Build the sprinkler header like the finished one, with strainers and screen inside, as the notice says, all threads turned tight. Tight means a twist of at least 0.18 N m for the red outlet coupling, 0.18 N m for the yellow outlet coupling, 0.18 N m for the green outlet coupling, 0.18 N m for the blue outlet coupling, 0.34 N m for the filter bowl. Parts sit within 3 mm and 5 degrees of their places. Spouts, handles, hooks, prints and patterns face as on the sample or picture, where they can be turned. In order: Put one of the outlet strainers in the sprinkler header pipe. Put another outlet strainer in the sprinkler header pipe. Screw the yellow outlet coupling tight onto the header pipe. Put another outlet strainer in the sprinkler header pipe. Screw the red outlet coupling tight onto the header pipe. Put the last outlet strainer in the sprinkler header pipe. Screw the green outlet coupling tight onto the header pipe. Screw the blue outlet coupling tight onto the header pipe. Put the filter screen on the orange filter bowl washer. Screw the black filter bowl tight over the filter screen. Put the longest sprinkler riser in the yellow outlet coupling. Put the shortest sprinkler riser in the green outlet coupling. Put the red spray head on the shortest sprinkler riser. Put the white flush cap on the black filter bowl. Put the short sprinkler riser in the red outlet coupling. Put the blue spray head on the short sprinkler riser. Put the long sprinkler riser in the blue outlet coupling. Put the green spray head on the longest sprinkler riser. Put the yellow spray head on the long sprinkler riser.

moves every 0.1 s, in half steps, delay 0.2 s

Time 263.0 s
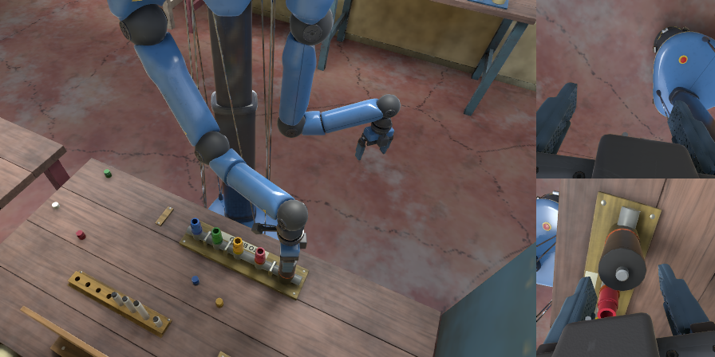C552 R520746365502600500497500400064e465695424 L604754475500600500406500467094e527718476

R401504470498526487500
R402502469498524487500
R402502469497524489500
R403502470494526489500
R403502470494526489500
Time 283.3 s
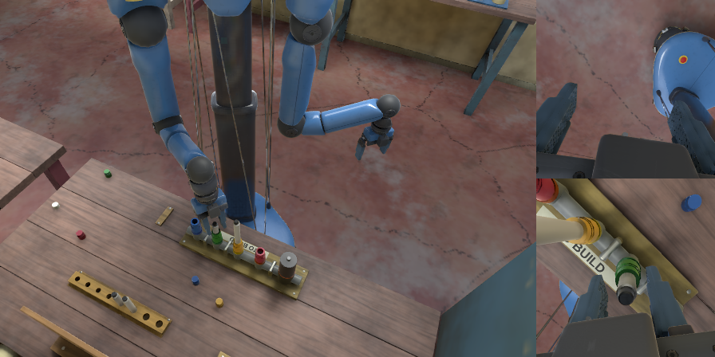C552 R467752392512597477412500452041e423718473 L604754475500600500406500467094e527718476

R445458482500502500500
R415480476
R399502475500502500500
R395516479
R394522486501504501500
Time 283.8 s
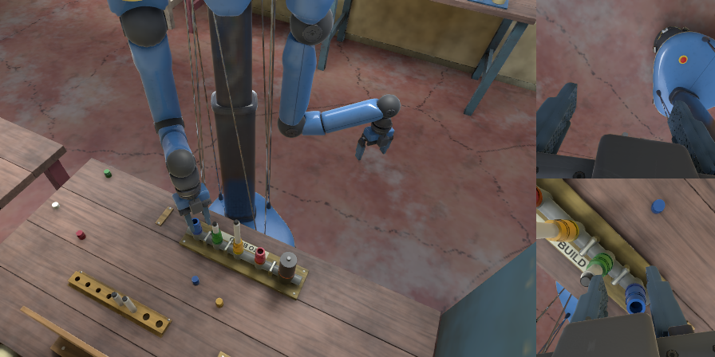C552 R451743387513596477412500453041e424718472 L604754475500600500406500467094e527718476

R394524492
R395528499
R394530506499502501500
R396534513499504501500
R397536517
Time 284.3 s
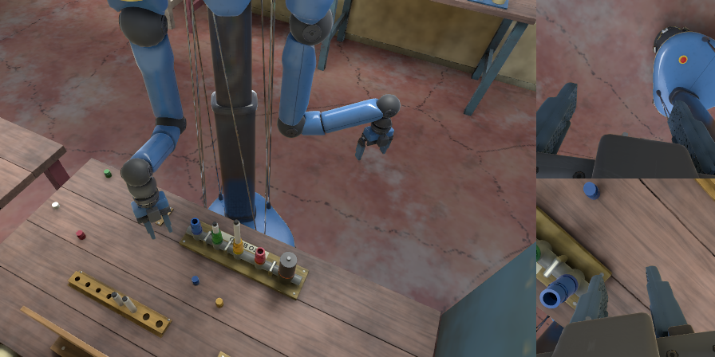C552 R424749385512597477411501454041e425718474 L604754475500600500406500467094e527718476

R397536520501502501500
R399536521501504501500
R397536523
R397536523500502503500
R399536521500502503500
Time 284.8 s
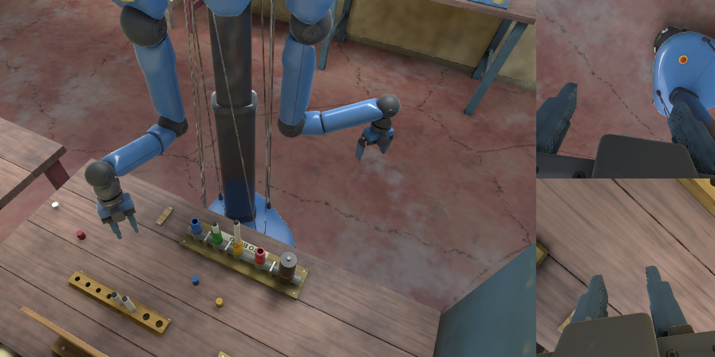C552 R396758391512597477410501457041e427718473 L604754475500600500406500467094e527718476

R399538521501504501500
R397536523
R397536523500502503500
R399536521500502503500
R411532520
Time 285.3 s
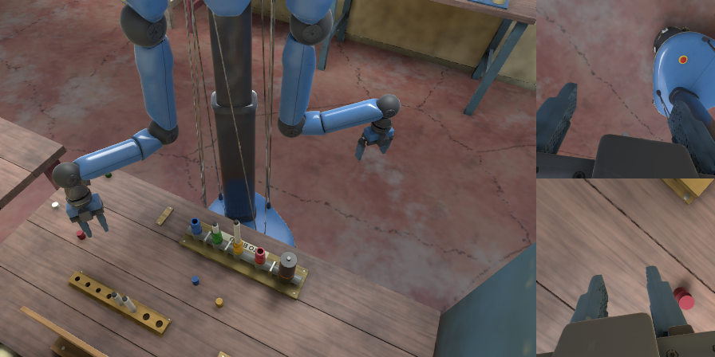C552 R365769397511597476409501459041e419718463 L604754475500600500406500467094e527718476

R431524514501502501500
R458514509
R482504505
hold
hold
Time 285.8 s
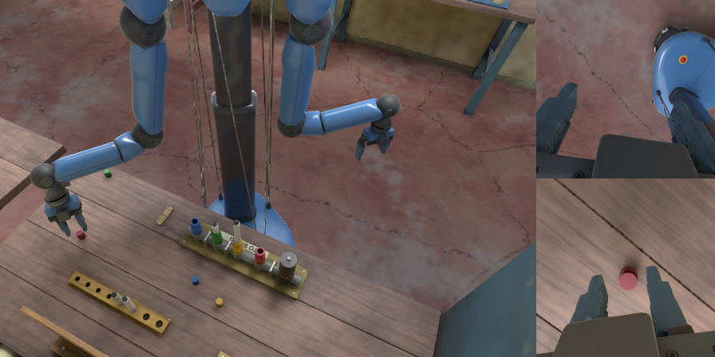C552 R349775401511597477408501460041e410716459 L604754475500600500406500467094e527718476

hold
hold
R500526500
R501550499
R501548499
